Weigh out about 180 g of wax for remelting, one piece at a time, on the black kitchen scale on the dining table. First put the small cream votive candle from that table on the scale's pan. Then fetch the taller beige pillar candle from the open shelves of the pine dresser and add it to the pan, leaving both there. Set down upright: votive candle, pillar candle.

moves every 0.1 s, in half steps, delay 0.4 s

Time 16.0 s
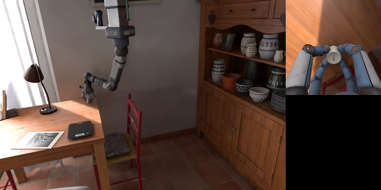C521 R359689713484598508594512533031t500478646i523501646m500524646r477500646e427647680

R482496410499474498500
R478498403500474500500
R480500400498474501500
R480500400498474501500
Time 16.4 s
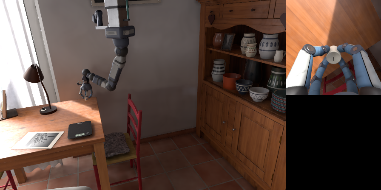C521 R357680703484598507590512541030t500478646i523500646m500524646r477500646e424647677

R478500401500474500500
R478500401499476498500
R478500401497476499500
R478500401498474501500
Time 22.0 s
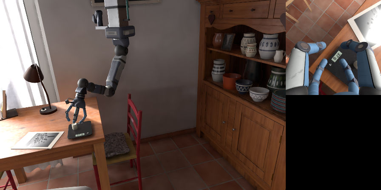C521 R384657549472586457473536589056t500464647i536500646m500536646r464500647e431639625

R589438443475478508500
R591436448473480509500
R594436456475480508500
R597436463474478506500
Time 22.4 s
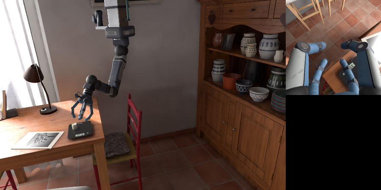C521 R401644533474574438455547576056t500464647i536500646m500536646r464500647e438639621

R599434467474478505500
R600436475476480504500
R601434481476480504500
R603434487475480502500
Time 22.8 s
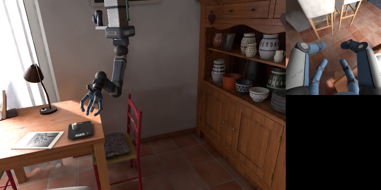C521 R421629523480559422441557558056t500464647i536500646m500536646r464500647e445639618

R604434493475480502500
R604432500474480500500
R603432507474480500500
R603434513476480499500
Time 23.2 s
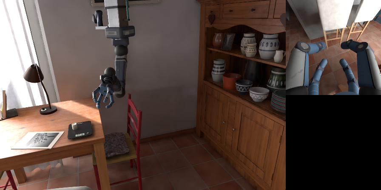C521 R443614518492543410432564537056t500464647i536500646m500536646r464500647e452639617

R602434520475480498500
R600434525475480498500
R588442528477482497500
R572450526481484497500
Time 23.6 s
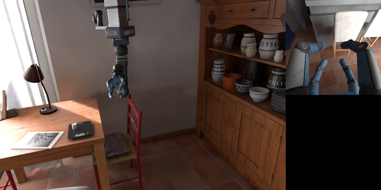C521 R465599519506526404428568514056t500464647i536500646m500536646r464500647e459639616

R551464522488488497500
R535476516490492498500
R519488509
hold
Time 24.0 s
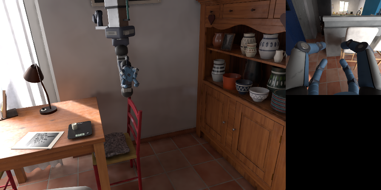C521 R484586524519510402429570493056t500464647i536500646m500536646r464500647e466639617

hold
hold
hold
hold
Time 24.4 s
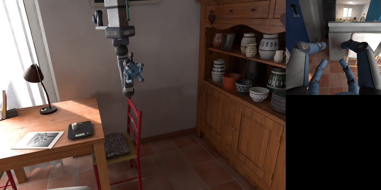C521 R489582526523505403430570488056t500464647i536500646m500536646r464500647e467639617

B498500503
B495500509
B491500516
B488499523
B484498529
B481498535
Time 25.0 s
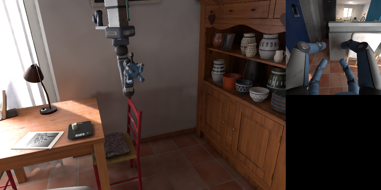C521 R491583526524505403430570487056t500464647i536500646m500536646r464500647e468639617

B478498542
B475498548
B472497552
B469496557
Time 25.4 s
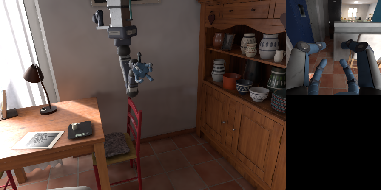C521 R508583526532505405432570481056t500464647i536500646m500536646r464500647e478639615

R503500501 B466496562
B464496567
B462495571
B461495574
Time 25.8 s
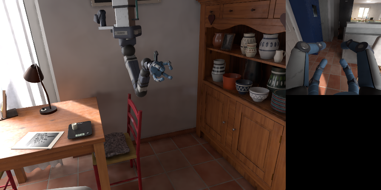C521 R540583530546505411435570471056t500464647i536500646m500536646r464500647e496639613

B459494577
B457494580
B456494582
B456494583
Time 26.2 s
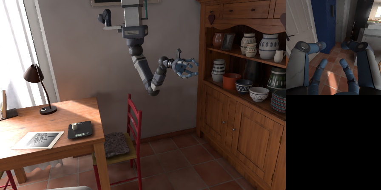C521 R582583544564505423443570458056t500464647i536500646m500536646r464500647e522639616

B455494584
B455494584
B455494584
B455493584
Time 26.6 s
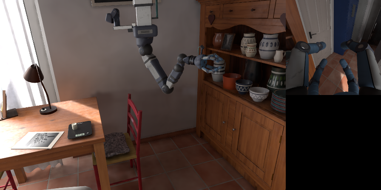C521 R625582570581505441455570445056t500464647i536500646m500536646r464500647e549639626

B456493583
B457494581
B458495579
B459495576
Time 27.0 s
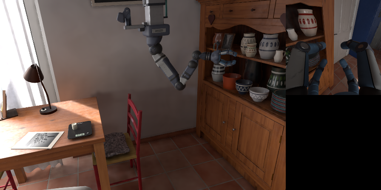C521 R661582608593505464471570435056t500464647i536500646m500536646r464500647e574639642

B461495573
B463495569
B465496565
B467496561
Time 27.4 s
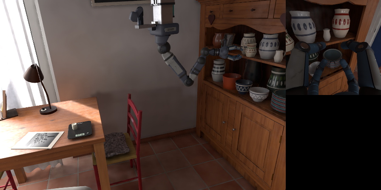C521 R686582651599505487487570430056t500464647i536500646m500536646r464500647e593639663

B470496556
B473497551
B476498546
B479498540
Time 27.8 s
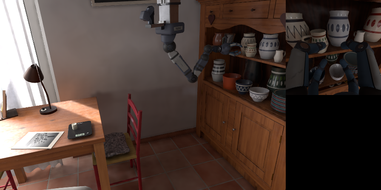C521 R698582690600505507501570429056t500464647i536500646m500536646r464500647e605639684

B482498533
B485499527
B489499520
B493499514
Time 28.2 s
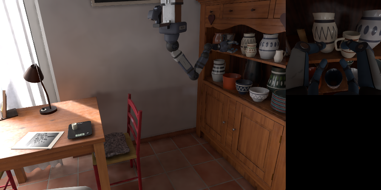C521 R702582719598505521511570430056t500464647i536500646m500536646r464500647e610639699

B496500507
hold
hold
hold
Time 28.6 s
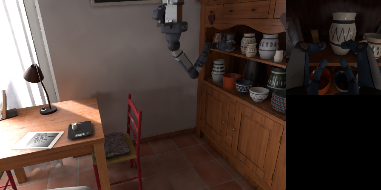C521 R702582733596505527516570431056t500464647i536500646m500536646r464500647e612639707

hold
hold
R515502515500498500500t500496500i504500500m500504500r496500500
R532506534500494500500t500493500i507500500m500507500r493500500
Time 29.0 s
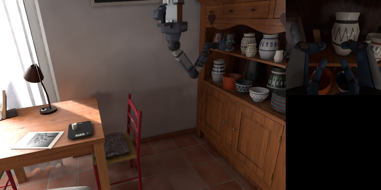C521 R702583734596505528516570431056t500464647i536500646m500536646r464500647e612639707

R544506547500492500500t500490500i510500500m500510500r490500500
R550508551501490502500t500489500i512500500m500511500r489500500
R552506556498490501500t500491500i510500500m500510500r490500500
R553506554498490501500t500494500i507500500
R554506551497488499500
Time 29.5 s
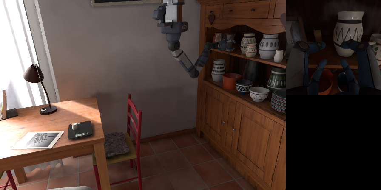C521 R707583738595505530518570431065t500459647i540500647m500540646r460500647e615637709

R557506548495488498500
R561506546494488500500
R562506543496490502500
R566504537500490504500
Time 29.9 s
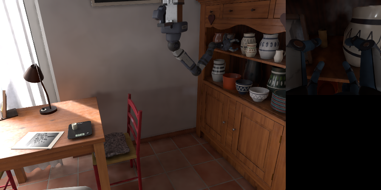C521 R718585750593507537522570432086t500449647i550500647m500551646r450500647e621631711

R565504536502490510500
R564498529504492514500
R557496528504494514500
R548496527503492512500
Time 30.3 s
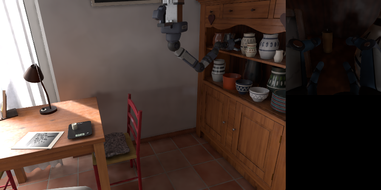C521 R732586760589508544528568432087t500449647i551500647m500551646r449500647e629622713

R538498529501490508500
R527500528496486506500
R516502528493480505500
R512508523491480504500
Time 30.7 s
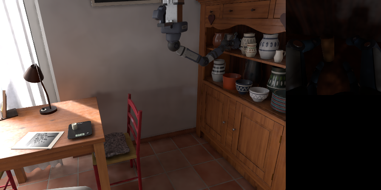C521 R745586767585515550525572435087t500449647i551500647m500551646r449500647e639607714

R509512520488482503500
R507510517493492503500
R509504511496502502500
R506504508498504501500
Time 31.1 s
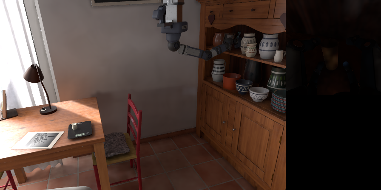C521 R750587774578520559530571436087t500449647i551500647m500551646r449500647e644594713

hold
hold
hold
R497500497500498500500t500502500i498500500m500498500r502500500
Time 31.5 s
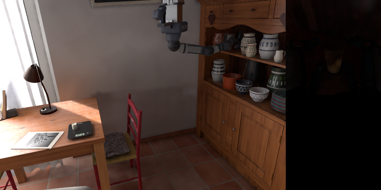C521 R752589777575525561531568434087t500449647i551500647m500551646r449500647e646588715

R494500496t500505500i495500500m500495500r505500500
R496500495500498500500
Rt500505500i495500500m500495500r505500500
Rt500505500i495500500m500495500r505500500
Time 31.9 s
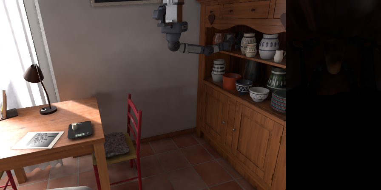C521 R752589777575525561531568434087t500449647i551500647m500551646r449500647e646588714

Rt500505500i495500500m500495500r505500500
Rt500505500i495500500m500495500r505500500
Rt500505500i495500500m500495500r505500500
Rt500505500i495500500m500495500r505500500
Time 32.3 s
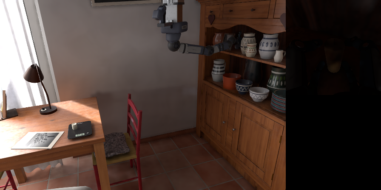C521 R751589776575525562532568434075t500455647i546500647m500546647r454500647e646589714

Rt500505500i495500500m500495500r506500500
Rt500505500i495500500m499500500r501500500
Rt500501500i499500500m500499500r502500500
Rt500506498i491500497m500490497r510500497
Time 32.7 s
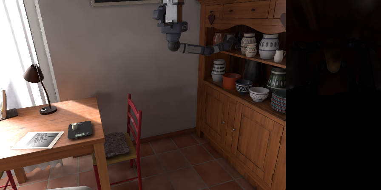C521 R751589776575525562532568434064t500461647i540500647m500541647r459500647e646589714

Rt500511496i482499494m500480494r519500494
Rt500516495i477499492m499475492r524501492
R500500500t500514495i480498493m498478493
Rt500511496i484497495m495481494r519506493
Rt500502499i496499499m490483494r519511493
Rm488483494r520512492
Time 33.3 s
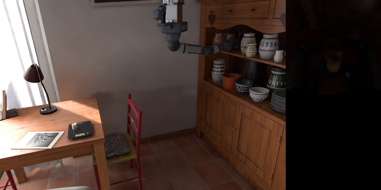C521 R751589776575525562532568434055t500466646i534502645m502537646r464498646e646589714

Rm487483493r519513492
R499496498500498500500r517514493
R493490494500496500500i498499500m486485494r517515493
R490488487t500500501i499499500m485485494
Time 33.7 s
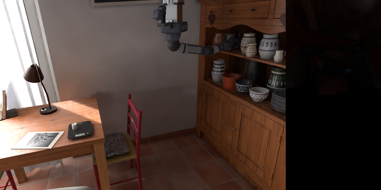C521 R751589776575525562532568434039t500476642i523500642m506531644r468494645e646589714

R487492484503502501500m484485494r518515493
R484496478504512500500t500502499i494501497m495485495r517505494
R482498473505524502500
R473502468504530500500
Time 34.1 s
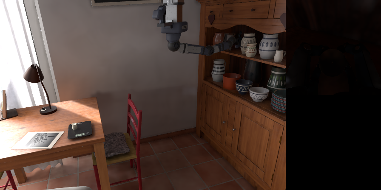C521 R750588776574525563533568435040t500476643i523500643m506532644r467495645e646590712

R463500464502530495500m494485495
R450500463498524490500m493485495
R442496466495516489500i495500498
R438494467498510490500
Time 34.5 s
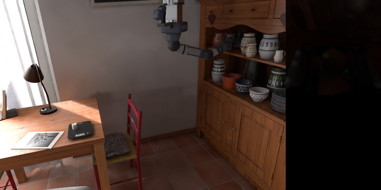C521 R747587770580524555524570433039t500477642i522500642m506532645r468494645e641603714

R439494469501508493500r517507494
R438494472504506494500
R440492471506506493500
R440494467504504494500
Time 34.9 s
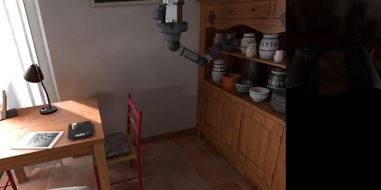C521 R735586762589519541519568429039t500477642i522499642m506532644r468494645e631619716

R440496467504504494500m492486495r517508494
R440496467502504495500
R440496467502504495500
R441496464502504495500i496500498
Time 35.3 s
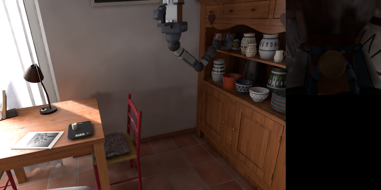C521 R722585755592513538519570431039t500477642i522499642m506531644r468494645e623628714

R441498464502504495500
R448498470502504495500
R460498478502502495500
R477498486
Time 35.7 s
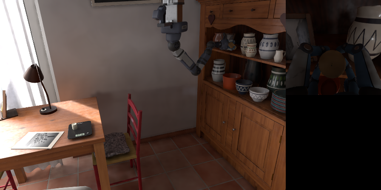C521 R709584748593508536520570432039t500477642i522499642m506532644r468494645e615636712

hold
R499498498m491485495
hold
Rr517509494
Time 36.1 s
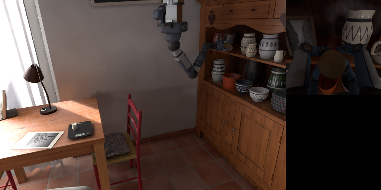C521 R698584742594505534521571433039t500477642i522499642m506531644r468494645e609640710

B501500498
B502499494
B504498488
B507498481
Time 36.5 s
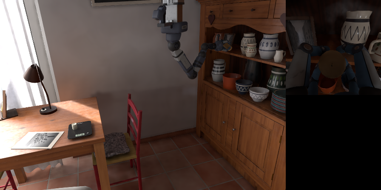C521 R697584741594505534521571433039t500477642i522499642m506531644r468494645e609640710

B510497475
B512496468
R500500500 B514495462
Ri496500499 B516494457
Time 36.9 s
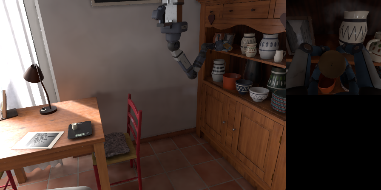C521 R698584737595504531519571432039t500477642i522499642m506531644r468494645e608640707

Rm490485495 B518493451
B520493446
B522492441
B524491436
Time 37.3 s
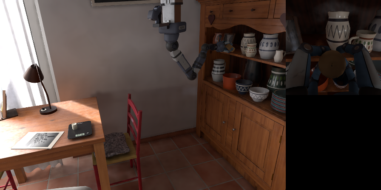C521 R697584720598505522512571430039t500477642i522499642m506531644r468494645e605640698

Rr517510493 B525490432
B526490429
Ri496500498m490485494 B527490425
B528489422
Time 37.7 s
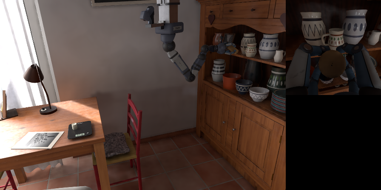C521 R692584692600504505500571429039t500477642i522499642m506532645r468494645e596640685

Rr517510494 B529488420
B530488418
B531488416
B531488416
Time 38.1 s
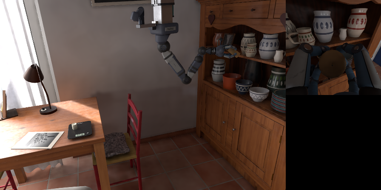C521 R678584657598505483485571431039t500477642i521499642m506532644r468494645e583640671

B531488416
B531487415
B530487415
B530488417
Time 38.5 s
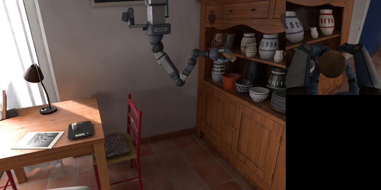C521 R653584622591505459468571437039t500477642i521499642m506531644r468494645e565640660

B530489419
B529489421
B528489423
Rr517511494 B527489427
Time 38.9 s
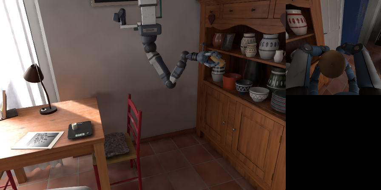C521 R620584595578505437453571447039t500477642i521499642m506531644r468494645e544640653

Rm489485494 B525490430
B524491434
B523491438
Rt500501500 B521492443
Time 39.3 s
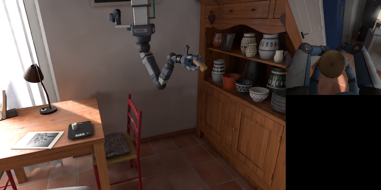C521 R584584577560505420442571460039t500477642i521499642m506531644r468494645e524640652

B519493448
B517494453
B515495459
Rr518511493 B513495465
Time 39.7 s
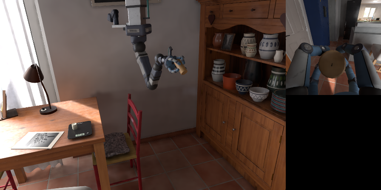C521 R551584569544505410435571472039t500477642i521499642m506532644r467494645e508640654

B511496471
B509497477
B506498484
B503499490
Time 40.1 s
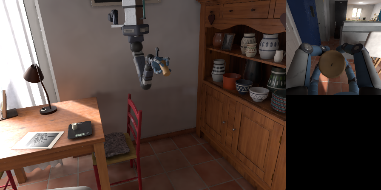C521 R528584568531505405432571481039t500477643i521499642m506532644r467494645e498640657

hold
hold
hold
Ri497500499
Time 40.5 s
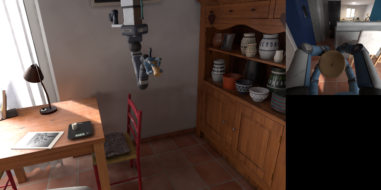C521 R518584568525505403431571486039t500477643i521499642m506532644r467494645e494640659

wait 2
R485510489504504500500m488485494
R466520475507508501500
R447530466510512502500
R434540461514514503500
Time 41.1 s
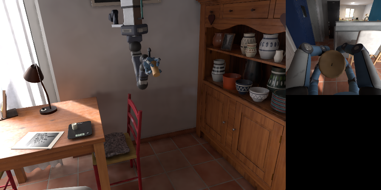C521 R517584568524505403431571486039t500477643i521499642m506532644r467494645e494640659

R419548458516518502500
R410552457518518501500r518512493
R404554462519520503500m489484494
R400554468519520503500
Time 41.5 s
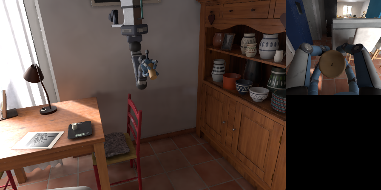C521 R508589563518511402429571495039t500477643i521499642m505532644r467494645e490640658

R402556474520520500500
R400556479519520499500t500500499
R398556484517518499500
R397556492517518499500
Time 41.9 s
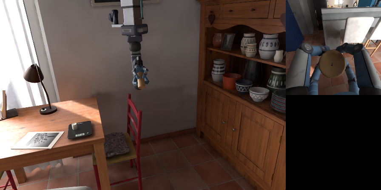C521 R488601554504524403429569514039t500477643i521499642m505532644r467494645e484639656

R394556497519520499500
R399554502518520497500
R399556508518518497500
R395556514518518497500t500500501
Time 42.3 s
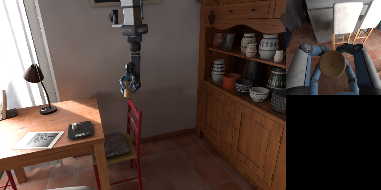C521 R466614550491537408433566533040t500476642i521499642m505532644r467494645e476638655

R397556519517520495500
R402556524517520495500t500502500i495501498m495485495r517506494
R402556530517518495500t500502499
R402554535517518495500
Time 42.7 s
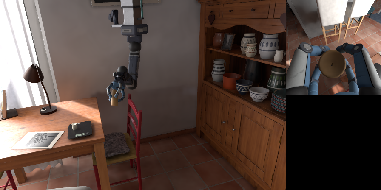C521 R444627552479549416440562551040t500476642i521499642m505532644r467494645e469637655

R404554540517520493500
R408554545517520493500m493486495
R409554552517518493500
R412554554516518491500
